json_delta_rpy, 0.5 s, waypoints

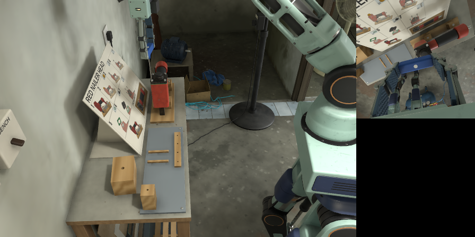R 598 -269 329, 0 0 -100, 0 -100 0, 75. Base. Camera 293 633 783, 17 -75 -64, -98 -19 -4

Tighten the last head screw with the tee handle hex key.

{"arm": {"position": {"x": -0.9, "y": 1.2, "z": -0.1}, "rotation": {"roll": 0.2, "pitch": 0.4, "yaw": 65.0}, "grip": 0.47}, "base": {"forward": 0.0, "left": -0.1, "turn_left": 0.0}}
